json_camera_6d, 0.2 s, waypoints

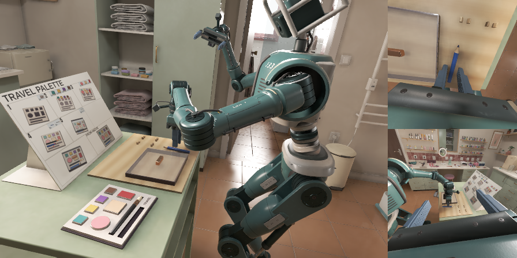R 62 -393 1134, -38 53 -76, -89 -44 13, 110. L -67 51 980, -7 93 37, 29 -33 90, 24. Base. Camera 460, 8 -93 -37
{"right": {"position": [0.062, -0.393, 1.134], "rotation": [0.267, -0.727, -0.633, -0.887, -0.442, 0.133], "gripper": 0.110}, "left": {"position": [-0.067, 0.051, 0.980], "rotation": [-0.955, -0.169, 0.244, 0.289, -0.334, 0.897], "gripper": 0.024}, "base": [0.000, 0.000, 0.000]}

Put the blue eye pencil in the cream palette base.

{"right": {"position": [0.062, -0.393, 1.134], "rotation": [0.267, -0.727, -0.632, -0.887, -0.442, 0.133], "gripper": 0.110}, "left": {"position": [-0.068, 0.064, 0.988], "rotation": [-0.955, -0.169, 0.244, 0.288, -0.334, 0.897], "gripper": 0.024}, "base": [0.000, 0.000, 0.000]}
